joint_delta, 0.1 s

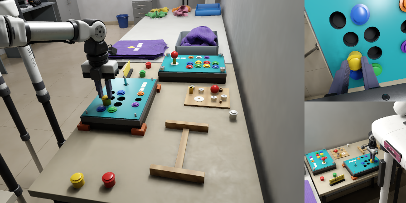R joints 61 104 -95 135 -84 77 -26, 580 32 92, 0 -1 -100, 99 15 0, 22. Torso joints 610. Base. Camera 1004 -554 480, -33 78 -52, 93 35 -7

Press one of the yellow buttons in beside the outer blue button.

R496494485500485494504478 B500500500
